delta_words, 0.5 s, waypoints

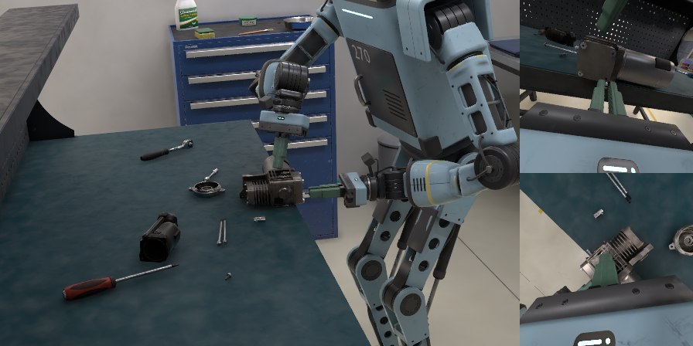R 12 595 1689, -20 91 -37, -90 -2 43, 0. L 98 687 1724, -100 0 -10, -10 -1 100, 9. Base. Camera 697, -2 34 94, 100 5 0

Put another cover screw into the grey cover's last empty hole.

R down 20 tipaway 0 L right 0 close 9 B500500500
